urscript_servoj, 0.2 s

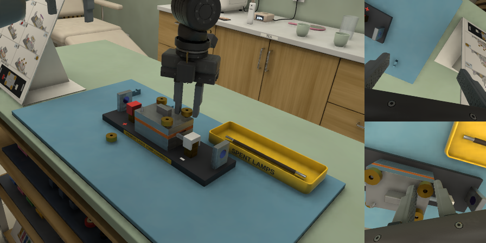R joints 111 24 -127 81 -65 23 -48, 609 -275 951, 0 0 -100, 23 -97 0, 29. L joints 121 -7 -127 53 -76 48 146, 626 70 1098, 0 0 -100, 0 100 0, 110. Torso joints 713. Camera 50 -554 1258, 78 40 -48, 49 -87 7
servoj([1.9402, 0.4170, -2.2236, 1.4076, -1.1347, 0.4095, -0.8326]) # right
rq_move(189) # right
servoj([2.1056, -0.1218, -2.2252, 0.9334, -1.3273, 0.8436, 2.5501]) # left
rq_move(0) # left
set_torso([0.713])

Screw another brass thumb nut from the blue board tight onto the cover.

servoj([1.9482, 0.4159, -2.2320, 1.4137, -1.1263, 0.4135, -1.4068]) # right
servoj([2.1076, -0.1237, -2.2280, 0.9303, -1.3285, 0.8482, 2.5474]) # left
set_torso([0.711])
